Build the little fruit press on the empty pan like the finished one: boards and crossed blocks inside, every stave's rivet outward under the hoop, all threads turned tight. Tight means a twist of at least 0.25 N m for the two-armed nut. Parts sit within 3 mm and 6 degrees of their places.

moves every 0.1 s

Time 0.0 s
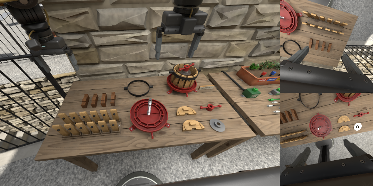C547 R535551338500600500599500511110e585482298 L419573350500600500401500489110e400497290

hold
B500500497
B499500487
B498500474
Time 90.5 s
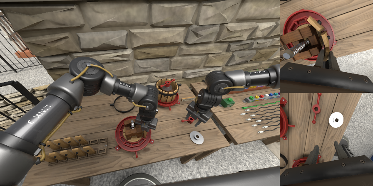C547 R581648326500600500565500424050e632549311 L514659319500600500594500465023e461558319

hold
L500498500
L500490499
L498482499500501500509
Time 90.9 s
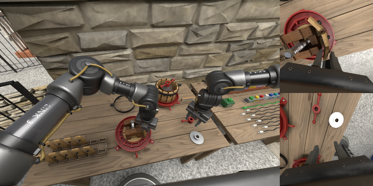C547 R581648326500600500565500424050e632549311 L514658318500600500594500465024e461558319

L490473498500503500500
L478472494500507500500e478473503
L459483489500514500500e462478505
L441499484499520500500e449489505
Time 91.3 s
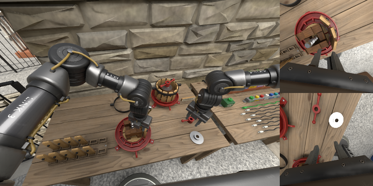C547 R581648326499600500565500424050e632549311 L502649315500600501588500453033e452549321

L433508482499523500500
L430510481499524500500
L432509480500524500500
L433509480500524501500
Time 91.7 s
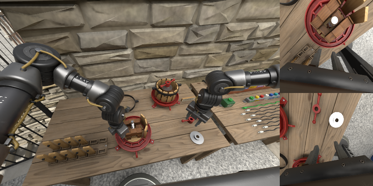C547 R581648326500600500565500424050e632549311 L478652309501600500571500429033e429548321

L434509480499524501500e442501489
L433510481499524501500
L433510482500524500500e427514475
L434510482500523500500e425520468
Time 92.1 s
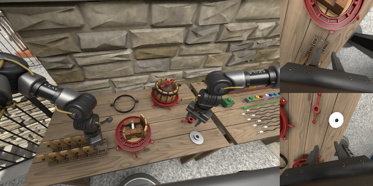C547 R581648326499600500565500424050e632549311 L448656301500600500540500408033e403551315

L441508483500520500500e432517464
Re501501499 L452506486500517501500e444516464
L467504490500512501500e461513472
L480502494499508501500
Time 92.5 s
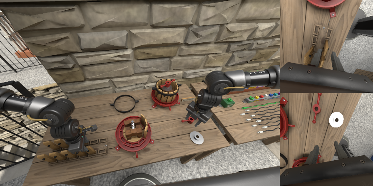C547 R581648326500600500565500424050e633549311 L431659296500600500520500402033e380558301

L491502498
L497501500500501500500
hold
hold
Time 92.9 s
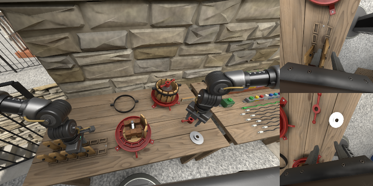C547 R581648326499600500565500424050e632549311 L429659295500600500518500402033e377559299

hold
L501505500
L501512501500501500500
L500519501
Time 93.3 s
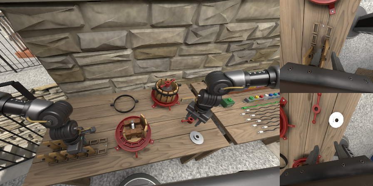C547 R581648326499600500565500424050e632549311 L429662296500600500518500402033e377561299

L500522500500501500500
L500519500
L500513500
L500506500
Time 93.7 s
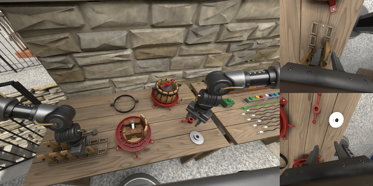C547 R581648326500600500565500424050e632549311 L429669296500600500517500401033e378567299

hold
L500500500
L500500500500500500467
hold
hold
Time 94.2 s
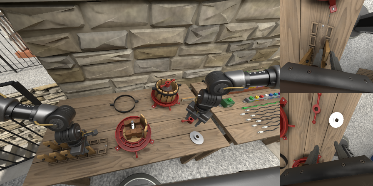C547 R581648326500600500565500424050e632549311 L429669296500600500517500401018e377567298

hold
hold
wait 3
L500492500
L501482500
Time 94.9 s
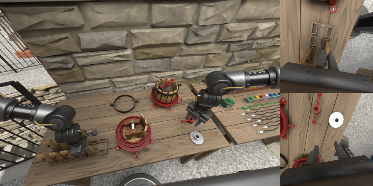C547 R581648326500600500565500424050e632549311 L429668296500600500517500401011e377567298

L503466502500498500500
Re500499500 L508457506500492500500e507462508
L521457517500478500500
L535463527500465500500
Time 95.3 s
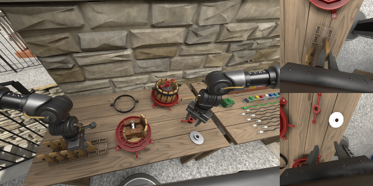C547 R581648326500600500565500424050e633549311 L433653299500600500530500405011e381554302

L544469534499457500500
L546471536500454500500
L545471536500453500500e545474520
L545471534500453500500
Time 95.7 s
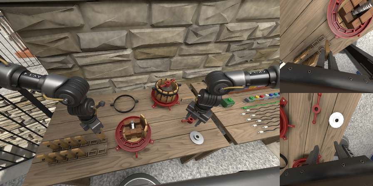C547 R581648326500600500565500424050e632549311 L451641312500600500579500439011e397543311

L545469534500453500500
L545470534501454500500
L545474536501453500500
L546480535501453500500e547486509
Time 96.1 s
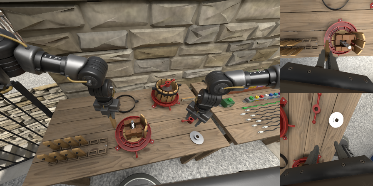C547 R581648326500600500565500424050e632549311 L469629326500600500600500500011e414536316

L545489535500454500500e550488507
L545497535501454500500e550499507
L545506535501454500500e550514508
L543514534501455500500e548522507
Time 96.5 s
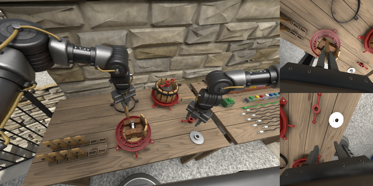C547 R581648326500600500565500424050e632549311 L485626338500600499585501553011e434535319

L538528530501460500500
L531541525501467500500
L523544518501476500500
L516539514501482500500
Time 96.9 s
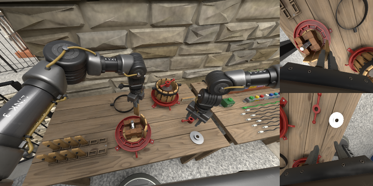C547 R581648326500600500565500424050e632549311 L500640350499600499545501589011e452548320

L510528508501489499500
L505519504501494499500
L501509502
L500503501500499500500
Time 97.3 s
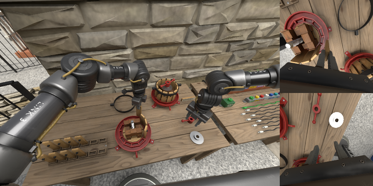C547 R581648326500600500565500424050e632549311 L504648352500600500535500594011e457556320

hold
hold
L496501490
L492502482
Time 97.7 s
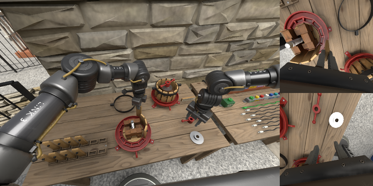C547 R581648326499600500565500424050e632549311 L503649351500600500534500594011e456556320

L492503481
L494504487
L497508493
L499512498
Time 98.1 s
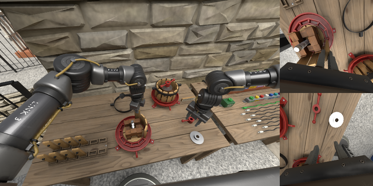C547 R581648326500600500565500424050e633549311 L501651346501600500534500594011e451557321

L501515500
L500515500
L500514499
L499512500500500500500
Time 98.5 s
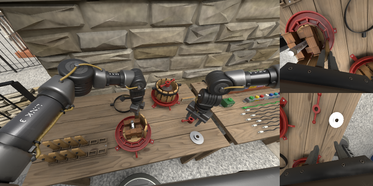C547 R581648326499600500565500424050e632549311 L501656346500600500534500594011e451561321

L500508500
hold
hold
hold
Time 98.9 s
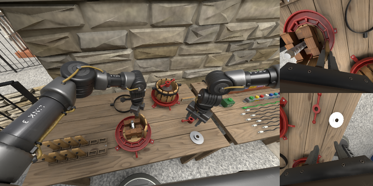C547 R581648326499600500565500424050e632549311 L501659346500600500534500594011e452563321

L500501500500500500513
hold
hold
hold
L500498500
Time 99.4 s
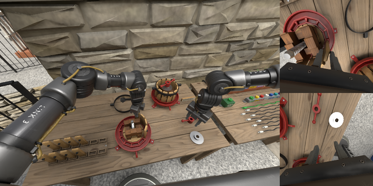C547 R581648326500600500565500424050e632549311 L501659346500600500534500594024e452563321

L500491500
L498483500500500500509
L492473497500499500500
L483470493500497500500e476476503
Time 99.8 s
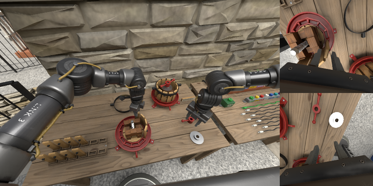C547 R581648326499600500565500424050e632549311 L500653345500600500534500594033e449559321

L465481486500494500500e458484502
L448497479500491500500e443494500
L438507475499490500500
L437508474499489500500
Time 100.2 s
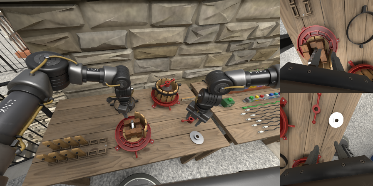C547 R581648326499600500565500424050e632549311 L485649340500600501525500597033e429555321

L438509474499489500500
L439508474500489500500
L439508474500490500500
L438508474499490500500e442502476
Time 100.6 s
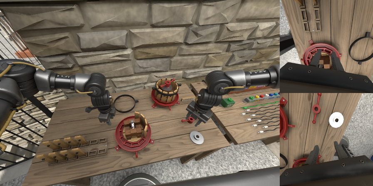C547 R581648326499600500565500424050e632549311 L457652328500600501509499600033e403558315

L437509474499489500500
L437508475500489500500
L438508474500489501500
L440508475500490501500
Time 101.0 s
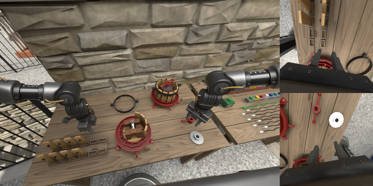C547 R581648326499600500565500424050e632549311 L435655320500600500496500600033e381559302

L447507478499491500500e458501461
L458506482500493500500
L471504488500495500500
L482503492
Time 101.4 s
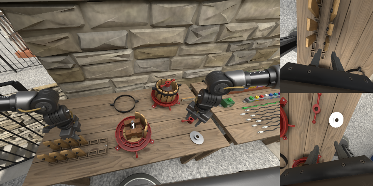C547 R581648326500600500565500424050e633549311 L416658311500600500484500599033e366560288

L492501497
L497500499500499501500
hold
hold
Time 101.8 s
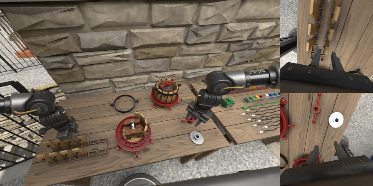C547 R581648326500600500565500424050e632549311 L412659310500600500482500598033e365560286

hold
L500505501
L501512501
L501519501
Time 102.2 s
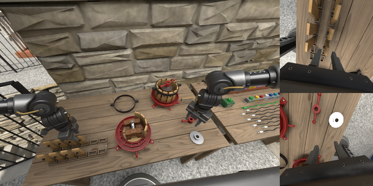C547 R581648326500600500565500424050e632549311 L412661310500600500482500598033e365562287

L501522501500501500500
L500519501
L500514501
L500507500
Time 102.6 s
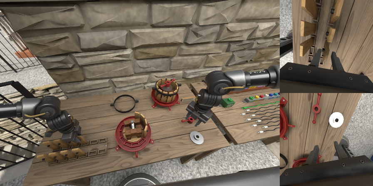C547 R581648326500600500565500424050e632549311 L412669311499600500483500599033e366567287

hold
hold
L500500500500500500467
hold
hold
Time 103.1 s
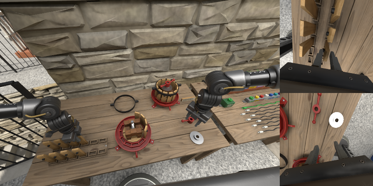C547 R581648326500600500565500424050e632549311 L412669311499600500483500599016e366567287

hold
hold
hold
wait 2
L500491500
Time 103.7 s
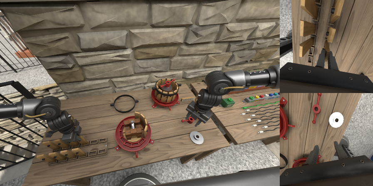C547 R581648326500600500565500424050e632549311 L412669311499600500483500599011e366567287

L501480499
L508465497500499500500e499477502
L519458492500497500500e505471509
L538467486499494500500
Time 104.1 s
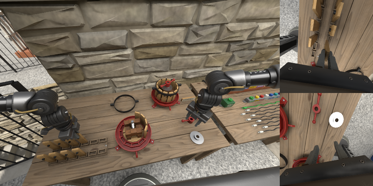C547 R581648326500600500565500424050e633549311 L417655309500600501480499598011e367559288

L555483480499491500500
L566494479499490500500
L570496481500490500500e566502551
Re500500500 L571496484500489500500e578491551
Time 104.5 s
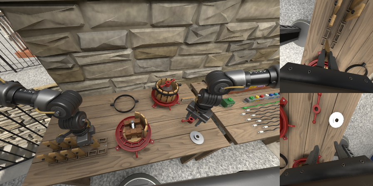C547 R581648326500600500565500424050e632549311 L440652301499600500469500595011e385558305

L570495488500489500500e583489544
Re500500500 L569495492500489500500e581492533
L570495496500489499500e579498524
Re500499500 L571496500500489499500e575498516
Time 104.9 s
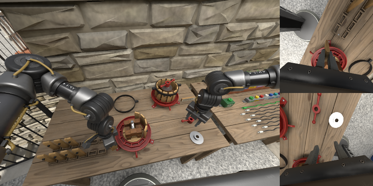C547 R581648326500600500565500424050e632549311 L471651298499600500453499588011e418556320

L570497504500489499500
L570498508500490500500
L568498511500490500500
L560498513500491500500
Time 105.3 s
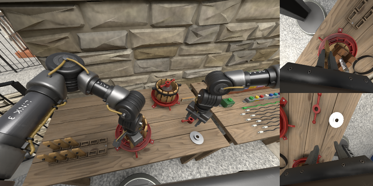C547 R581648326500600500565500424050e632549311 L498650301499600499441500581011e445556322

L550499512500492499500
L535499510500495499500e528499496
L522499506500497499500
L509499504
